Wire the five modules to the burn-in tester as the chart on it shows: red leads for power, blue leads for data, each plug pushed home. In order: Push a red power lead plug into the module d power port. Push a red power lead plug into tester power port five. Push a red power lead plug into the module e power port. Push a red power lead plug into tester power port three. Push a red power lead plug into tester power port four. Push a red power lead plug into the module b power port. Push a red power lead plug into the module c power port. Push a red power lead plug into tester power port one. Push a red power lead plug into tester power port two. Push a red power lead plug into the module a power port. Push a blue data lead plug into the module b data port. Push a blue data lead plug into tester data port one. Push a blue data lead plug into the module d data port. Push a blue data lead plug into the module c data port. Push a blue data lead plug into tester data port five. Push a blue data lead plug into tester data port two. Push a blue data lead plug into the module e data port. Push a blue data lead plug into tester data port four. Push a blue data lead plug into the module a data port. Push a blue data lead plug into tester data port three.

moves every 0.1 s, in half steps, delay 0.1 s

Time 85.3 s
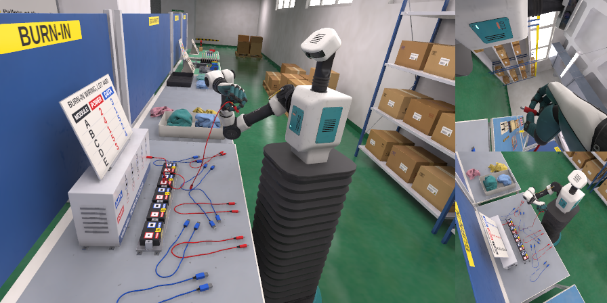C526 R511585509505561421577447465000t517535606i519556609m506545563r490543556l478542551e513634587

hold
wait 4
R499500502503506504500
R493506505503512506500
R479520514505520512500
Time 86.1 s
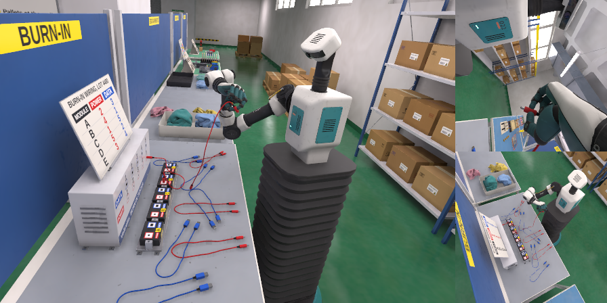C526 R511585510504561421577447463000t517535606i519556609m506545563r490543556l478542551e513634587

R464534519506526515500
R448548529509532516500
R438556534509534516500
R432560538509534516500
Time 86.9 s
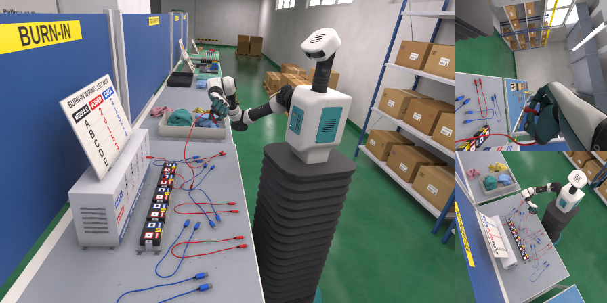C526 R488604522463565434565467431000t517535606i519556609m506545563r490543556l478542551e525632613

R426568539509530516500t501509496i502491494
R427566538509530516500t501511494i502489493
R427568538508530514500t502512493i503488492
R425568537508530514500t502514492i501486490
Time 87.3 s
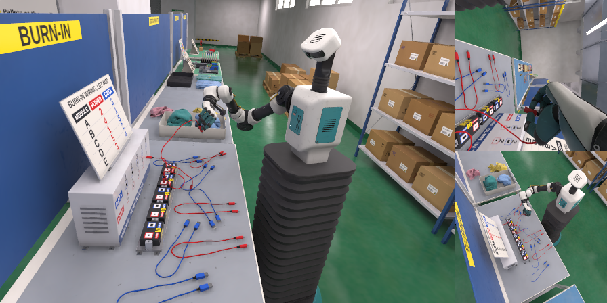C526 R473618531444564447553478418000t517535606i521556609m506545563r490543556l478542551e533634619

R426568535508528514500t503516491i499485490
R426570535509528516500t503518490i503484489
R426572535509528516500t503518489i504483488
R425574537507530515500
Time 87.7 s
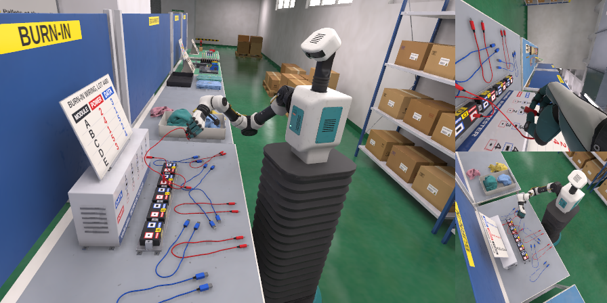C526 R455634540428559464536488407000t517535606i519555608m506545563r490543556l478542551e540644613

R428574536508530514500
R429576534508530514500
R430578532507528515500
R439578528508526514500
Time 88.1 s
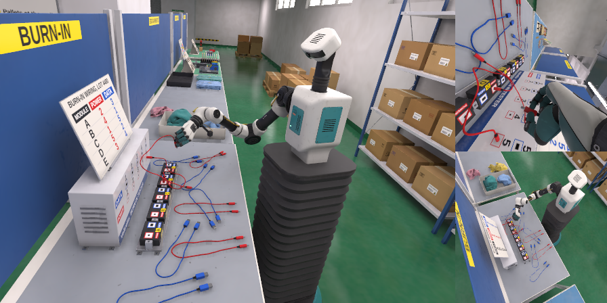C526 R440649548417554483518496402000t517535606i519555608m506545563r490543556l478542551e543652603

R451578523508522511500
R470578513
R487574502
R499564497499502502500
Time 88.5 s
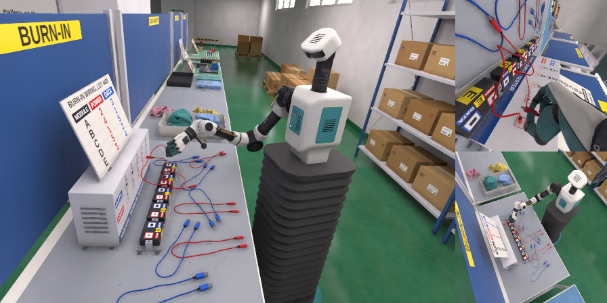C526 R431665553413549494507500400000t517535606i519555608m506545563r490543556l478542551e546656596

R502550496t502514492i503487492m500501499
R503534499t502510495i502491495
R501520498t502509495i502492495
hold
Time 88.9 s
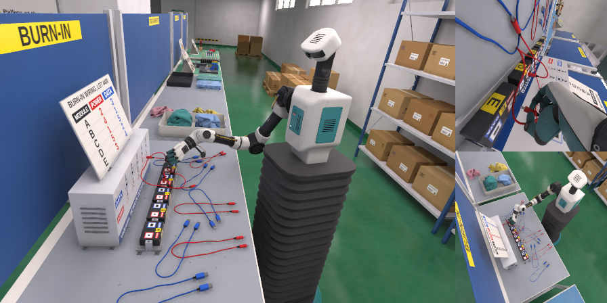C526 R431674553413548495506500400000t517535606i519555608m506546562r490543556l478542551e547657594

R502500496
hold
hold
hold
R499498497498500508500
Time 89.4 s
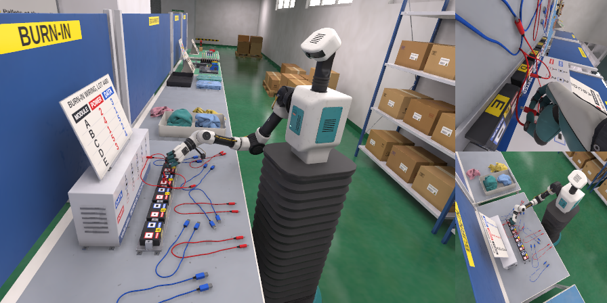C526 R431676553413548495506500400001t518535606i520556609m506546562r490543556l478542551e548657594

R498498495496500516500
R498500495494500519500
R498500495494500519500
R498504495497500514500
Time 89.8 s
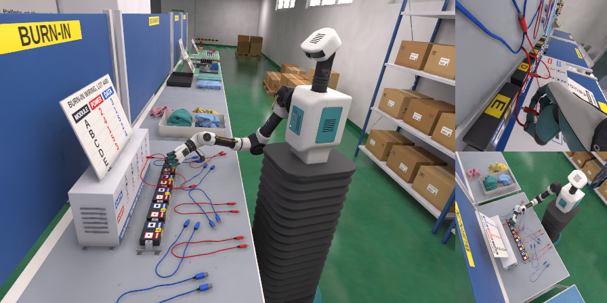C526 R430676552408540493506497400001t518535606i520556609m506546562r490543556l478542551e550658594

R500508496
R502508496
R503508499
R506504501
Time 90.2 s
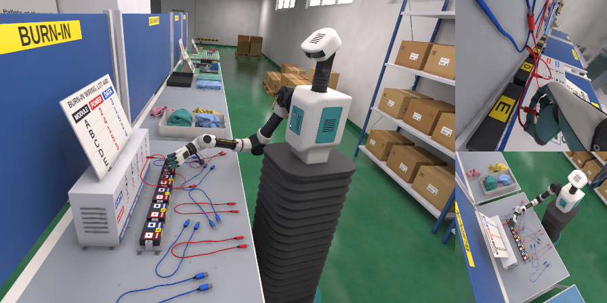C526 R430677552407535493506497400001t518535606i520556609m506546562r490543556l478542551e550658594

R510500503
R511496506
R512496507
R512496507
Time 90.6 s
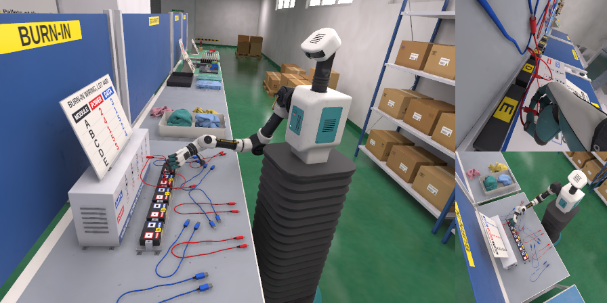C526 R431678553407535493506497400001t518535606i520556609m506546562r490543556l478542551e552658596

R511496504
hold
hold
R496496495
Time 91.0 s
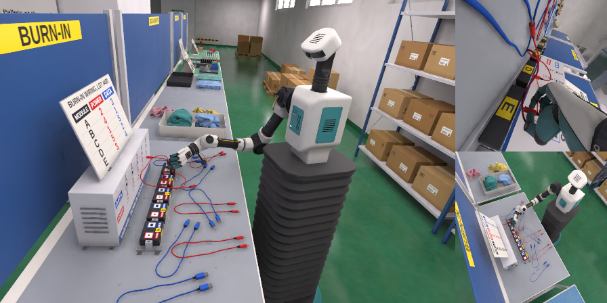C526 R433678554407535493506497400001t518535606i520556609m506546562r490543556l478542551e553658597

R490496490
hold
R497496494
hold
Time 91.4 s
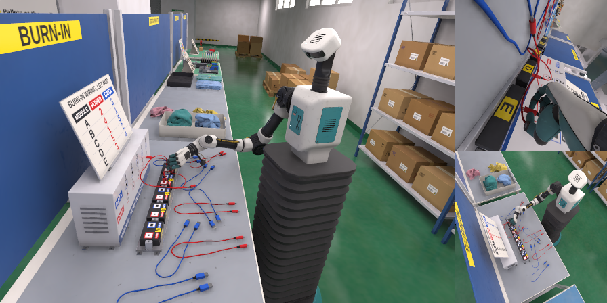C526 R431678552407535493506497400001t518535606i520556609m506546562r490543556l478542551e552658595

hold
hold
R501496498498500499500
R501496498496500498500
R500500500
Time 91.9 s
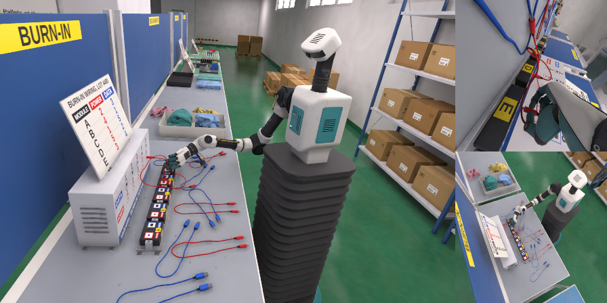C526 R431678552407536493506496400001t518535606i520556609m506546562r490543556l478542551e551658595

R501504498
R501506498
R504506497
R503502499
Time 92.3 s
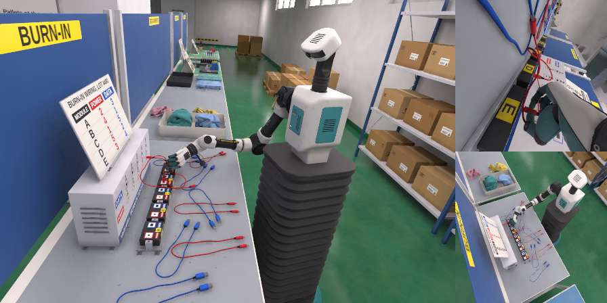C526 R431679552407536493506495400001t517535606i520556609m506546562r490543556l478542551e551658595

Rt502511494i501490494m500499501
R501500498t502513493i501488493
Rt503515492i502486492
Rt503516491i502485490
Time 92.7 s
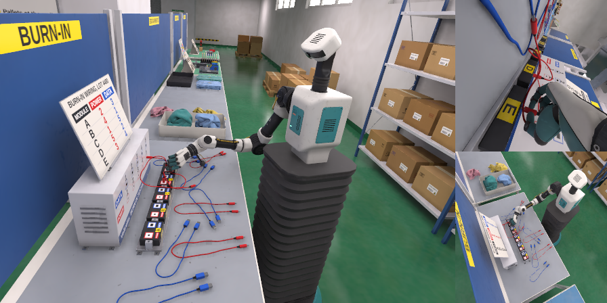C526 R431679552407536493506495400000t517535606i520556609m506545563r490543556l478542551e551658595

Rt503518490i502483489
Rt504519489i504483488
hold
R502500496
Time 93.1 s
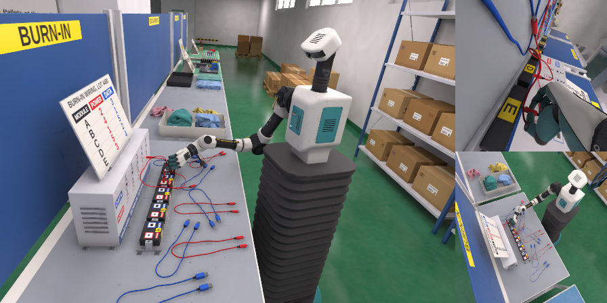C526 R431679553407536493506495400000t517535606i519556609m506545563r490543556l478542551e551658595

R504504497
R505506498
R504508500
R504508500
